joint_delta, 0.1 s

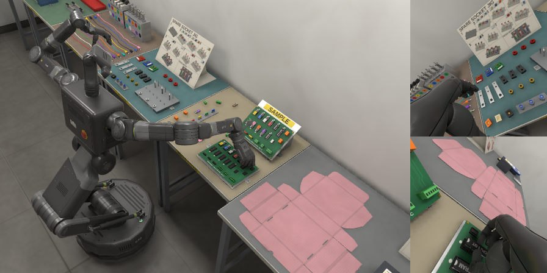R joints -28 118 9 84 79 -73 108, 436 -638 34, 0 0 -100, -9 -100 0, 5, tips 18 33 107, 18 59 108, 7 45 62, -10 42 56, -22 42 51. L joints 116 92 -66 116 93 -95 24, 360 431 237, 0 0 -100, -100 0 0, 96, tips 15 12 123, 21 -106 124, 4 -106 125, -13 -107 122, -28 -104 102. Torso joints 214. Base. Camera -560 -1250 1346, 53 47 -70, 70 -71 5

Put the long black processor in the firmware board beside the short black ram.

R491502501496499501507495t500508495i502491496m500499501r500499500l500500500 B500500500
